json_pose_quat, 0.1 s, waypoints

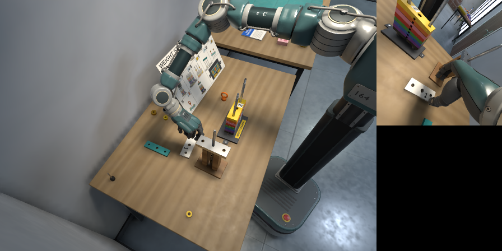R 370 -405 109, 7 6 -100, -40 91 3, 57, tips 15 0 124, 21 72 125, 4 72 125, -9 40 60, -21 38 54. Base. Camera 688 -46 868, -37 -43 -82, -72 69 -4
{"arm": {"position": [0.370, -0.405, 0.109], "rotation": [0.041, -0.206, 0.978, 0.022], "gripper": 0.057, "thumb": [0.015, 0.000, 0.124], "index": [0.021, 0.072, 0.125], "middle": [0.004, 0.072, 0.125], "ring": [-0.009, 0.040, 0.060], "little": [-0.021, 0.038, 0.054]}, "base": [0.000, 0.000, 0.000]}

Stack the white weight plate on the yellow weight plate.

{"arm": {"position": [0.368, -0.404, 0.081], "rotation": [0.045, -0.208, 0.977, 0.020], "index": [0.022, 0.072, 0.125], "ring": [-0.009, 0.040, 0.061]}}
